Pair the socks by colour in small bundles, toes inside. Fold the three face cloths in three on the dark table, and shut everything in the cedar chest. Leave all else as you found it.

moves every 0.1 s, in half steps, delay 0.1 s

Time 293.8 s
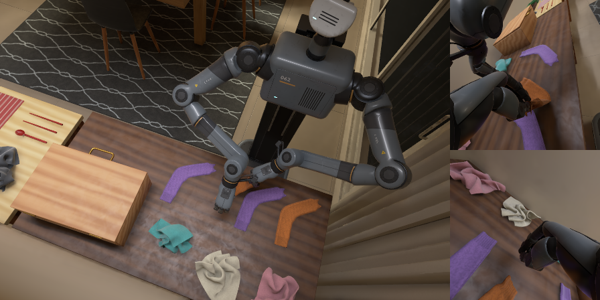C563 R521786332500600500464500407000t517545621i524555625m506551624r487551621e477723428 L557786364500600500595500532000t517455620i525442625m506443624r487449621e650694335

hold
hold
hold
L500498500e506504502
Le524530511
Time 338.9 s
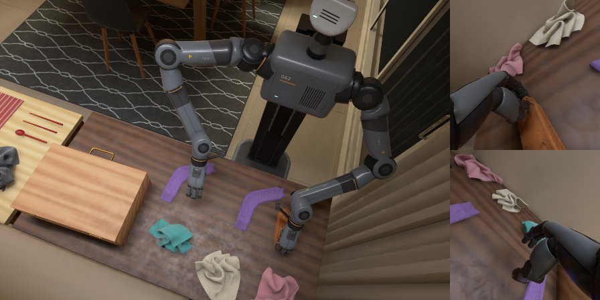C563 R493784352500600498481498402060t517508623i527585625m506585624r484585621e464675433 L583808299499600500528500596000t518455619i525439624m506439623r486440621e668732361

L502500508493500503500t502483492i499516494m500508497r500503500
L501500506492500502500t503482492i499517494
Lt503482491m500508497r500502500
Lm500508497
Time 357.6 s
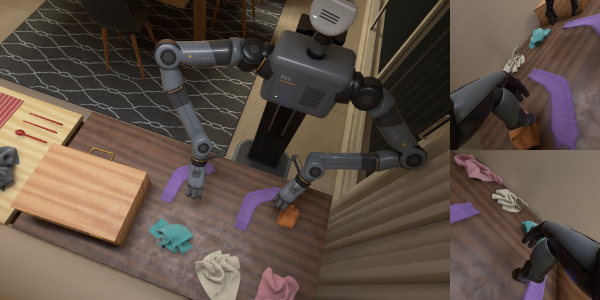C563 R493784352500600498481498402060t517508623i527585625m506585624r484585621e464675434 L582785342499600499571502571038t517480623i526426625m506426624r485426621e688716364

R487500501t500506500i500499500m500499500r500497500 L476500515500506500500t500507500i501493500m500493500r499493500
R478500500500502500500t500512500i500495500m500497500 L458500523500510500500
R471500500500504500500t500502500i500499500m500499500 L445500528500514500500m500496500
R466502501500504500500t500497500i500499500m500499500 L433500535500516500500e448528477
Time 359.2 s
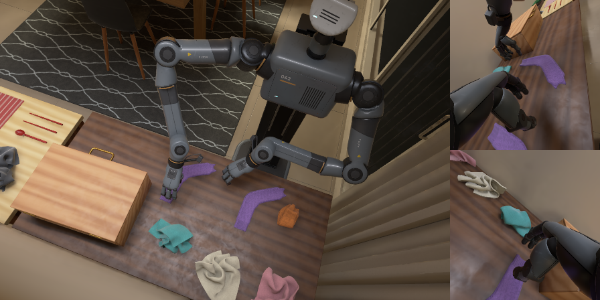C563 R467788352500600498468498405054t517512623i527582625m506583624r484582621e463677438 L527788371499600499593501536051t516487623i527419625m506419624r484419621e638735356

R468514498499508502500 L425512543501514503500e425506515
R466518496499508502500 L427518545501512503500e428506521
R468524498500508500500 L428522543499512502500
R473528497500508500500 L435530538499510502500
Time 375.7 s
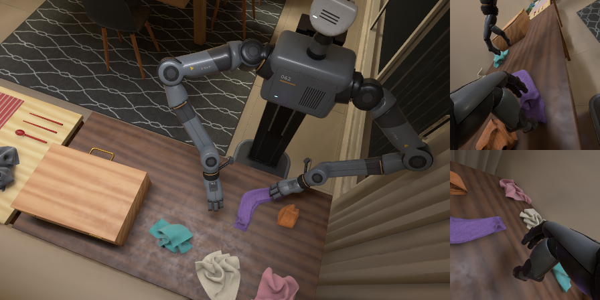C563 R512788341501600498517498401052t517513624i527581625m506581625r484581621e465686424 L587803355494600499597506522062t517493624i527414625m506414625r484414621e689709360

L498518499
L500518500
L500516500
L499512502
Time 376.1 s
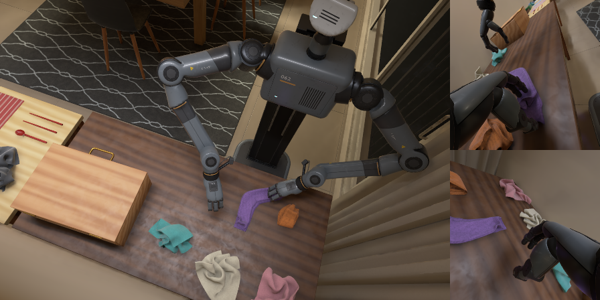C563 R512788341501600498517498401052t517513624i527581625m506581625r484581621e465686424 L586807355494600499597506522064t516493624i527413625m506413625r484413621e687713360

L500508500
hold
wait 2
L500502500i500501500m500501500
L497502501t500498500r500505500
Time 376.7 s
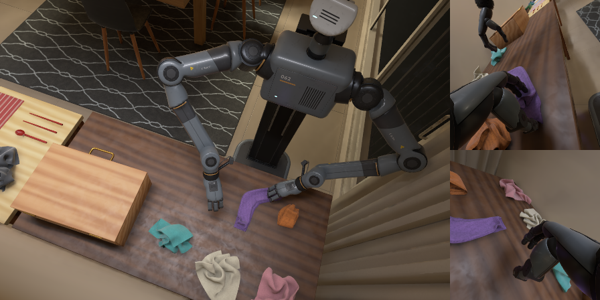C563 R512788341501600498517498401052t517513624i527581625m506581625r484581621e465686424 L586808355494600499597506522064t517494624i527413625m506413625r484413621e687713361

L496502499t501489500i500506500m500503500r501506500
L496502499t501479498i499511499m500506499
L494502498t501475497i499513499m500507499r500503500
L494502498t502472494i499517498m500511499r501506500
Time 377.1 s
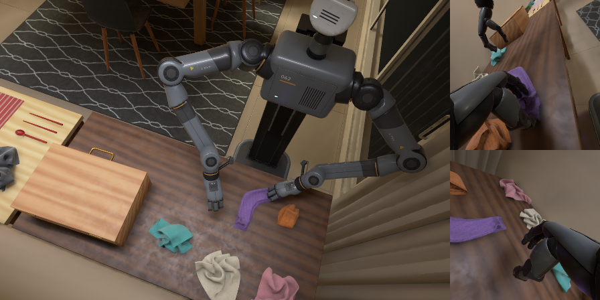C563 R512788341501600498517498401052t517513624i527581625m506581625r484581621e465686424 L585808355495600499597506522038t517476622i526424624m506419624r484419621e686714360

L494500498499500502500t501483496i499513498m500511499r501509500
L496500499t499514503i500496501m500502501r500503500
L496500499t498518504i501492502m500501501r500503500
L496498499499500502500t499516503i501491502r500501500
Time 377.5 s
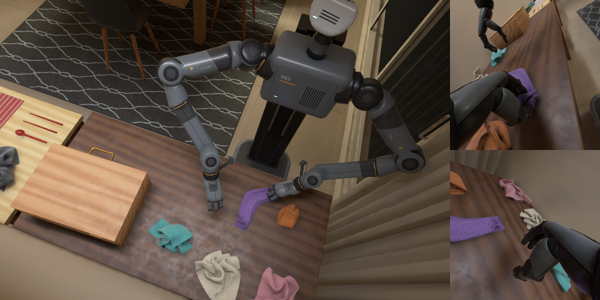C563 R512788341501600498517498401052t517513624i527581625m506581625r484581621e465686424 L584808355494600499597506522031t517475623i526428624m506426624r485425621e686715360

L496500499t500502501i500500501m500502501r500503500
L494500498501500503500t500497500i500502500m500500501r500505500
L494502498t501488498i499507499m500502499r500505500
L494502498t502478495i499512497m500505498r500504500
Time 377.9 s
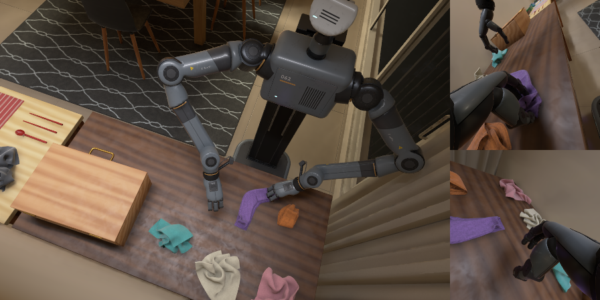C563 R512788341501600498517498401052t517513624i527581625m506581625r484581621e465686424 L583808354492600498597508522030t517475623i526429625m506428625r485431621e685715361

L494500498499500502500t502478494i499512497m500506498r500503500
L496500499t502479492i499513496m500508498r500503500
L496500499499500504500t499511504i500496502m500499501
L496500499t499515505i501494502m500502502r500504500
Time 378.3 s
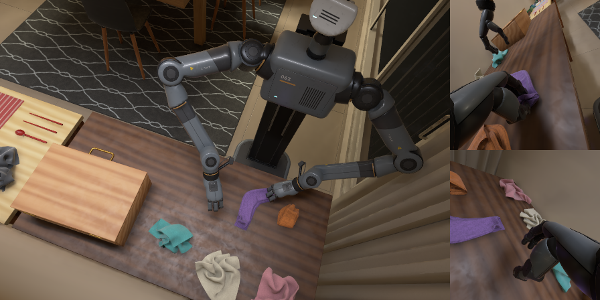C563 R512788341501600498517498401052t517513624i527581625m506581625r484581621e465686424 L582808354491600498597509522005t518457619i525437623m506435623r486434621e685716361

L496500499499500504500r500506500
L496500499499500504500m500504501
L497502498499500504500m500505500r501506500
L497502498498500506500m500505500r501506500
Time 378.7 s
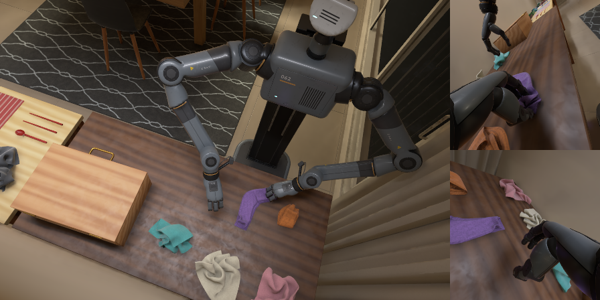C563 R512788341501600498517498401052t517513624i527581625m506581625r484581621e465686424 L581808354488599498597512522021t517471624i525432624m506436625r486440621e686718363

L498502499498500506500m500506500r501506500
L498504499m500506500r501506500
Lm500506500r501506500
Lm500506499r501506499
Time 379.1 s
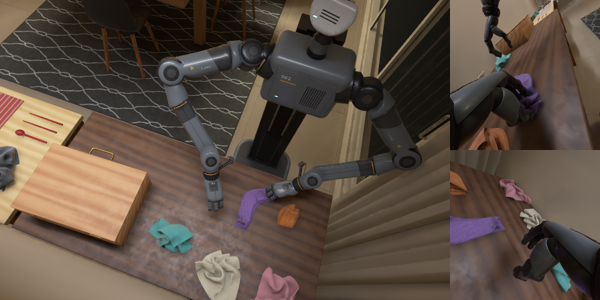C563 R512788341500600498517498401052t517513624i527581625m506581625r484581621e465686424 L580808354485599497596515522019t517473624i525432625m506444625r487448622e687719365

Lm500506499
Lm500506499
Lm500505500r500501500
Lt500491498i500503499m500501499r499493500
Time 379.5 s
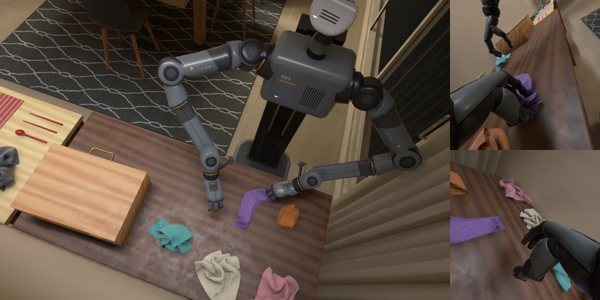C563 R512788341501600498517498401052t517513624i527581625m506581625r484581621e465686424 L580808354485599497596515522016t517473624i525432625m506451625r487452621e687719365

Lt501481495i499509498m500503498r499494500
Lt503471490i499514496m500506496
Lt504471487i499515495m500508495
Lt503473488i499511496m500511495r500501500
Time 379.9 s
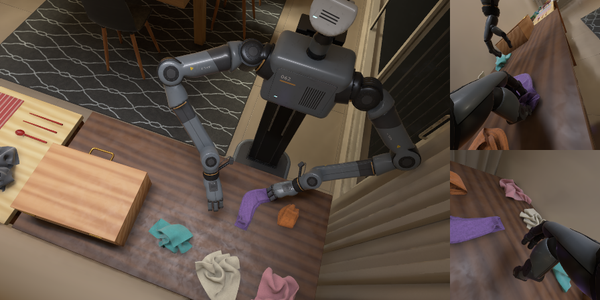C563 R512788341501600498517498401052t517513624i527581625m506581625r484581621e465686424 L580808354485599497596516522000t518462622i525442622m506448625r487446621e687720365

L499498502
L499494502r500502500
L497488501501500496500t503475488i499510497m500514494r500502500
L494478498500500493500t503474488
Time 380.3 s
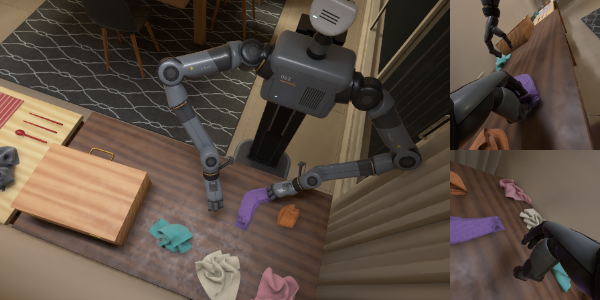C563 R512788341501600498517498401052t517513624i527581625m506581625r484581621e465686424 L580807354486599497597514522000t518461622i525442622m506448626r487448621e686719364

L491474496501500491500i499511496
L487474498503500488500i499511496m500514493r500502500
L484476499505500486500t503473488i499512496e461456443
L481478497505500482500t503473487e453456441
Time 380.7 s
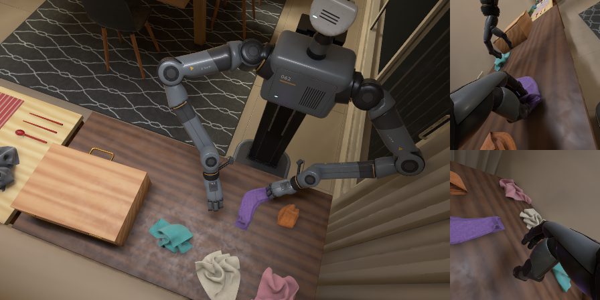C563 R512788341500600498517498401052t517513624i527581625m506581625r484581621e465686424 L578802353493600498597508522000t518461622i524443623m506448626r487450621e683713357

L477480494505500479500t503472487r500501500
L475482495504500476500i499512495r500501500
L472484495505500475500
L472488495505500475500r500501500
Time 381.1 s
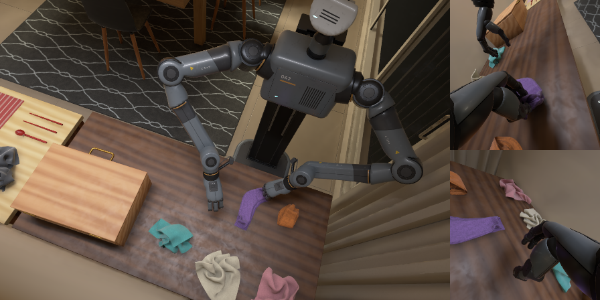C563 R512788341500600498517498401052t517513624i527581625m506581625r484581621e465686424 L573798352508600502597491522000t518461623i524443623m506448626r487451621e672705345

L472494495505500475500t503471486
L473500494505500475500
L473502494504500476500
L473504494504500476500
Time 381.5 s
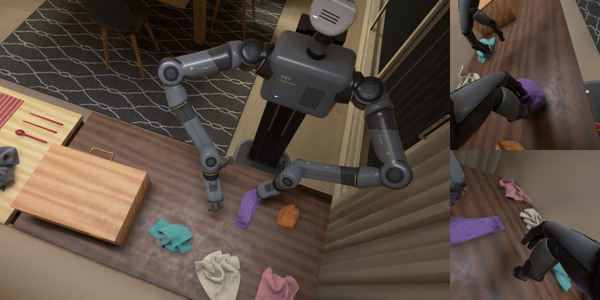C563 R512788341500600498517498401052t517513624i527581625m506581625r484581621e465686424 L567797351529596507593470521000t518461623i524443623m506448626r487452621e652698336

L472506495506500477500
L472508495506500477500e423484492
L475510495505500479500
L476512496503500481500i499512495
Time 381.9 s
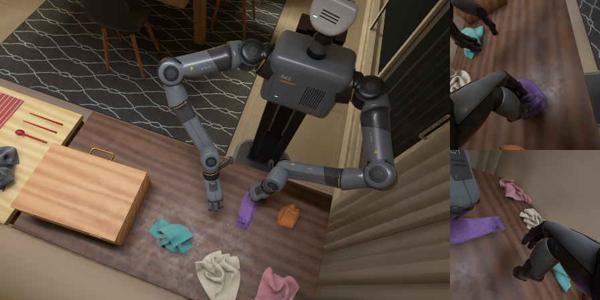C563 R512788341500600498517498401052t517513624i527581625m506581625r484581621e465686424 L562799350544589511587454520000t518461623i524443623m506448626r487452621e636695334

L479516495503500481500
L480520494502500482500
L482520498502500487500
L488516499503500492500
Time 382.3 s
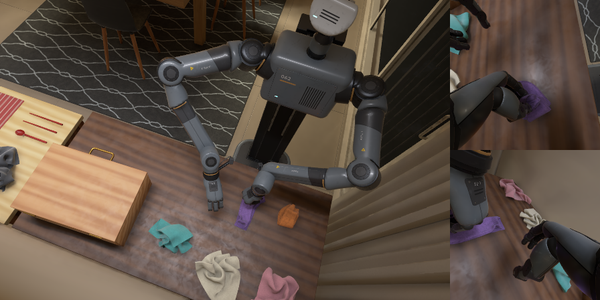C563 R512788341501600498517498401052t517513624i527581625m506581625r484581621e465686424 L558803349556582513580443518000t518461623i524443623m506448626r487452621e625698336

L496510499501500496500
hold
hold
L500500500
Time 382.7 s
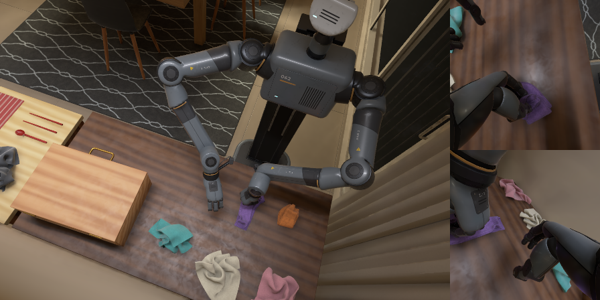C563 R512788341501600498517498401052t517513624i527581625m506581625r484581621e465686424 L558804349557581513579441518000t518461623i524443623m506448626r487452621e623699336

hold
Lt503474488i499510496m500512494r500498501
L499498502499500504500t500492496i500498500m500497498r499487502
L499496502499500509500t499518501i502480502m500476501r497471502
L500498500498500511500t499532501i502475502m500469499r497470500
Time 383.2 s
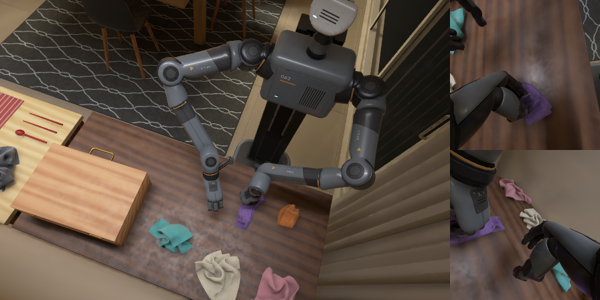C563 R512788341501600498517498401052t517513624i527581625m506581625r484581621e465686424 L557804349555583513581444519006t518462622i525437624m506441626r486438623e624699336

L500498500499500509500t499533501i502476500r498480499
L498498499499500509500t500518500i501488500m500486498r499491498
L498498499499500509500t500505500i501494500m500493499r499494499
L498498499499500509500i500497500m500495499
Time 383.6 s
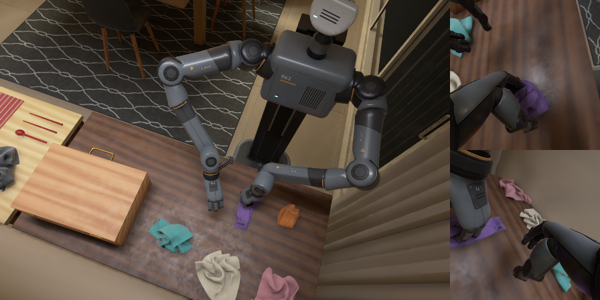C563 R512788341501600498517498401052t517513624i527581625m506581625r484581621e465686424 L557803349549587511585450519060t517493624i527416625m506416625r484417621e628699336

L498498499497500508500
L499498502497500508500i500498500
L499496502499500509500i500499500m500501500
L500492500498500511500i500501500e517494497
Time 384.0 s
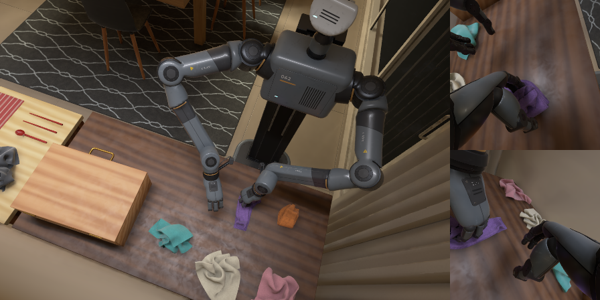C563 R512788341501600498517498401052t517513624i527581625m506581625r484581621e465686424 L556803349543590510587456520062t517492624i527414625m506413624r484415621e631699335

L503488499498500511500
L504482501498500513500
L506478502497500519500m500501500
L509478501495500521500
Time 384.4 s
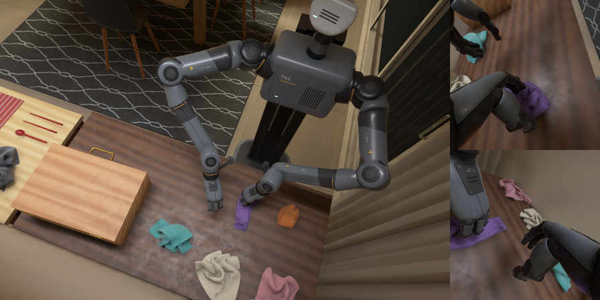C563 R512788341501600498517498401052t517513624i527581625m506581625r484581621e465686424 L556799349533594508592466521061t517492624i527415625m506414624r484415621e638698335

L511478502495500521500
L513482502494500523500
L515486503496500524500
L518488505496500524500
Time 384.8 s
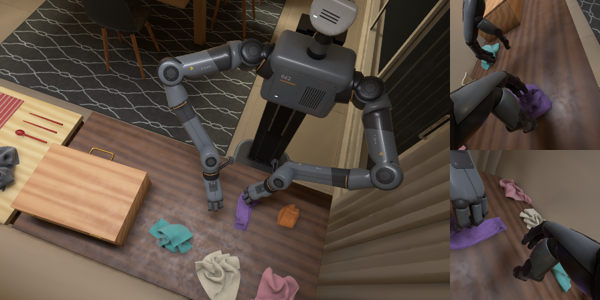C563 R512788341501600498517498401052t517513624i527581625m506581625r484581621e465686424 L558796349519598504596481522061t517492624i527415625m506415624r484415621e648700336

L521488505496500524500
L524490507496500524500
L526492508495500521500
L526496508497500519500
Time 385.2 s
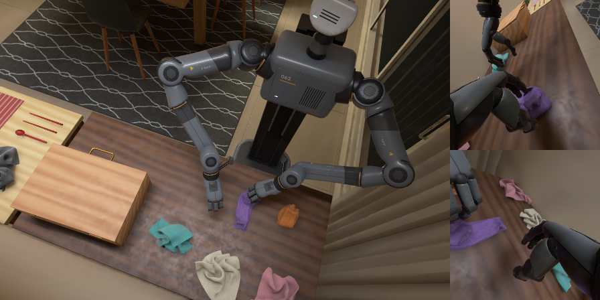C563 R512788341501600498517498401052t517513624i527581625m506581625r484581621e465686424 L563793350500600500598500522061t517492624i527415625m506415624r484415621e666706343

L524498507498500518500
L518502505497500512500
L512502503498500506500
hold
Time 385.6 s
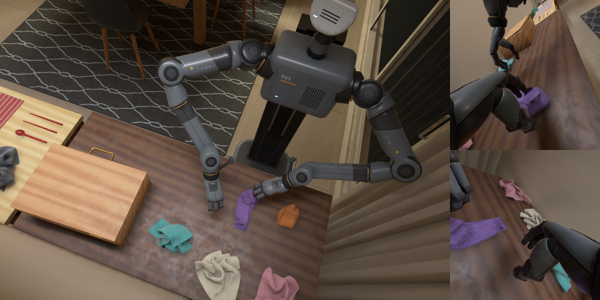C563 R512788341501600498517498401052t517513624i527581625m506581625r484581621e465686424 L567793351490599498597510522061t517492624i527415625m506415624r484415621e675709349

hold
hold
hold
L496504502499498502500t500497500i500505500m500504500r500504500
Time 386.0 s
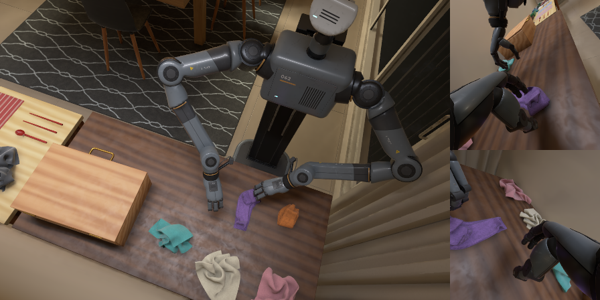C563 R512788341501600498517498401052t517513624i527581625m506581625r484581621e465686424 L567793351490599498597510522061t517492624i527415625m506415624r484415621e675709349

L492508502499496504500t500491500i499510500m500510500r501510500
L486514503498494506500t500489500i499510500m500510500r501510500e497528512
L483520503498492506500t500493499i500503500m500501500r500505500
L483526503498492506500t500501500i500501500m500501500r500502500
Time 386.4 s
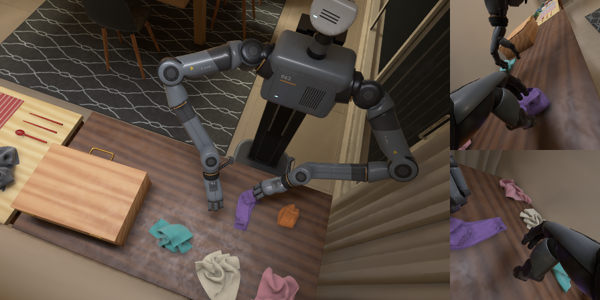C563 R512788341501600498517498401052t517513624i527581625m506581625r484581621e465686424 L564795352487599497596513525042t517483624i526424625m506424624r485424621e675713351

L486528503498494506500t500498500i500502500m500502500r500501500
L489530502498496506500t500490499i499507499m500504500
L492530502t500498500i500502500m500501500r500501500
L494530501499500504500t500493499i500504500m500502500
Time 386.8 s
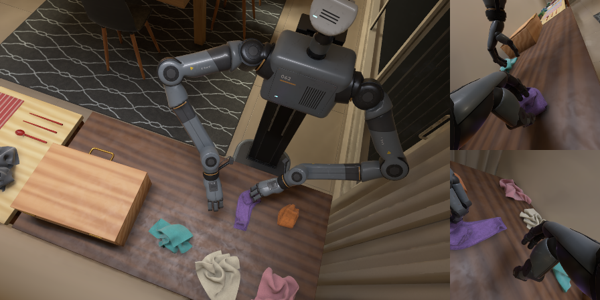C563 R512788341501600498517498401052t517513624i527581625m506581625r484581621e465686424 L561802352483598495594517529033t517477623i526428624m506426624r485425621e673723357

L496526499t500503500i500498500m500500501
L498520499i500498500
L498514499
Lm500500499
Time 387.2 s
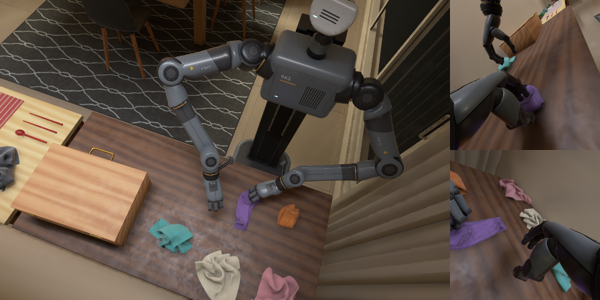C563 R512788341501600498517498401052t517513624i527581625m506581625r484581621e465686424 L560807352482598495594519528037t517479623i526427624m506426625r485426621e673727360

hold
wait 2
L498500499m500499500r500504500
L496502499499500502500t500493499i500503499m500501500r501506500
L494502498t500499500i500502500r500502500
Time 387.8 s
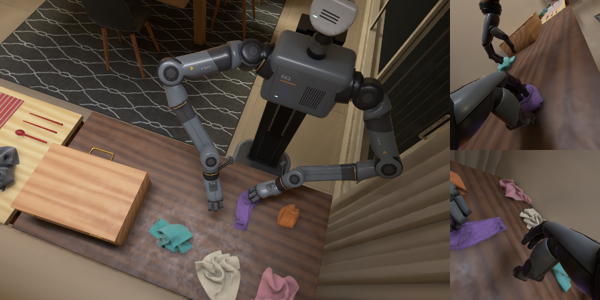C563 R512788341501600498517498401052t517513624i527581625m506581625r484581621e465686424 L560807352482598495594519528037t517480623i526427624m506426624r485428621e672728360

L494500498t500497500i500504500m500507500r500505500
L492500497t500498501m500504501r500505500
L494502498t500495500i499506500m500506500r501506500
L494502498499500502500t500497500i500503500m500505500r500505500
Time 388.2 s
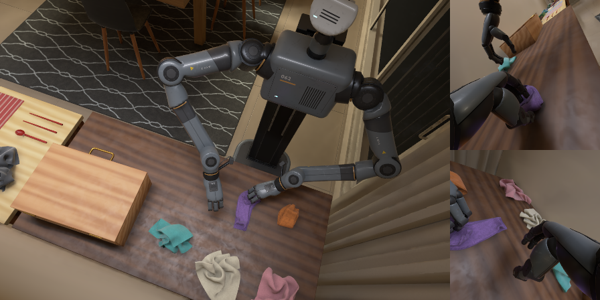C563 R512788341501600498517498401052t517513624i527581625m506581625r484581621e465686424 L559807352481598494594520528029t517476623i526431624m506431624r486433621e672728360

L494500498t500496500i500503500m500505500r501506500
L496502499i500503500m500504500r501506500
L497502498501500503500t500497500i500503500m500505500r501506500
L497502498t500496500i500503500m500505500r501506500
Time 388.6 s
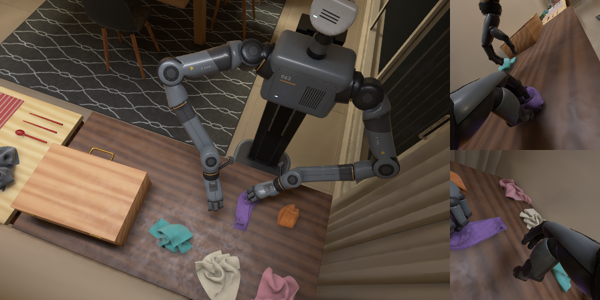C563 R512788341501600498517498401052t517513624i527581625m506581625r484581621e465686424 L558807351480598494594521528019t517472623i525435624m506436624r486440621e671729360

L496502499499500502500t500496500i500503500m500505500r501506500
Lt500496500i500503501m500505500r501506499
Lt500495500i500503501m500505500r501506499
Lt500495500i500504500m500505500r500505500
